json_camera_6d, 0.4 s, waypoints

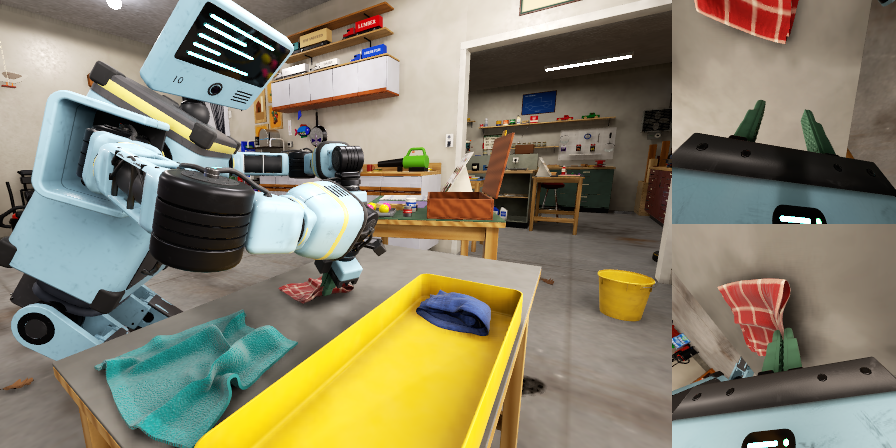R -22 146 726, -27 76 60, 45 65 -62, 2. L 38 27 904, 3 98 18, -52 -14 84, 51. Base. Camera 302, -2 -98 -18
{"right": {"position": [-0.022, 0.146, 0.726], "rotation": [0.851, -0.103, 0.514, 0.450, 0.645, -0.617], "gripper": 0.002}, "left": {"position": [0.038, 0.027, 0.904], "rotation": [-0.852, 0.118, -0.509, -0.522, -0.136, 0.842], "gripper": 0.051}, "base": [0.000, 0.000, 0.000]}

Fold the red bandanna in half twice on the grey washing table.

{"right": {"position": [-0.012, 0.156, 0.711], "rotation": [0.852, -0.103, 0.514, 0.451, 0.644, -0.618], "gripper": 0.002}, "left": {"position": [0.037, 0.027, 0.904], "rotation": [-0.852, 0.118, -0.509, -0.522, -0.137, 0.842], "gripper": 0.051}, "base": [0.000, 0.000, 0.000]}
